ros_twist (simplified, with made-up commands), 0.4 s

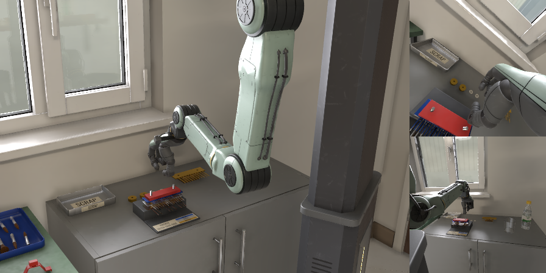R 523 -261 913, 0 0 -100, 89 -46 0, 20, tips 22 28 129, 23 84 131, 8 52 89, -13 49 80. Base. Camera -319 1050 1653, 43 -83 -36, -88 -47 2

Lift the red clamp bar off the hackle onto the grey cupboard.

twist: {linear: {x: -0.080, y: 0.130, z: -0.038}, angular: {x: -0.01, y: 0.02, z: -0.01}}
gripper: {position: 0.021}
thumb: {thumb_x: 0.000, thumb_y: 0.000, thumb_z: 0.000}
index: {index_x: 0.000, index_y: 0.000, index_z: 0.000}
middle: {middle_x: 0.000, middle_y: 0.000, middle_z: 0.000}
ring: {ring_x: 0.000, ring_y: 0.000, ring_z: 0.000}
cmd_vel: {linear: {x: 0.000, y: 0.000}, angular: {z: 0.000}}
